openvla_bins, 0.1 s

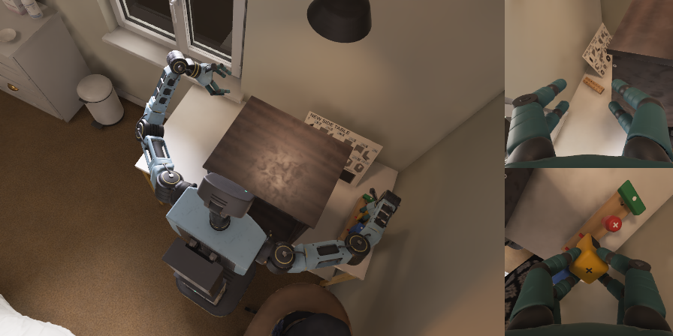R 549 219 1553, -7 39 92, 97 -19 15, 19, tips 19 -17 130, 19 18 130, -19 17 130, -19 -16 130. L -112 -348 1345, 73 17 66, -6 98 -18, 62, tips 19 39 131, 19 -39 131, -19 -39 131, -19 39 131. Base. Camera 2448, 8 -40 -91

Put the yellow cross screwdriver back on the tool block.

128 129 130 128 128 128 9 128 128 128 128 128 128 128 128 128 128 128 128 128 128 128 128 128 128 141 128 128 128 128 128 128 128 128 128 128 128 128 128 128 128
